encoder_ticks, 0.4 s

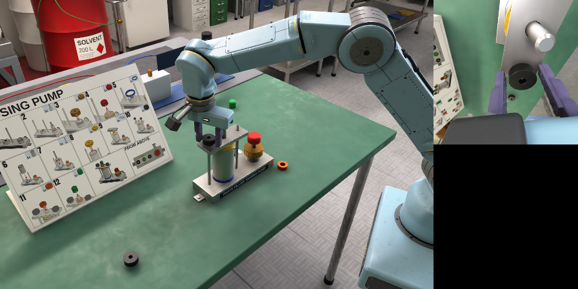R joints -23 37 -7 73 -19 83 79, 620 195 179, 0 0 -100, -100 -5 0, 41. Torso joints 516. Base. Camera 241 816 693, 38 -71 -59, -88 -48 0
1782,2473,1964,2879,1828,2993,2952,41,516,0,0,2048

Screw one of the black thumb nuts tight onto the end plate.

1841,2464,2100,2893,1747,2979,2448,41,516,0,0,2048
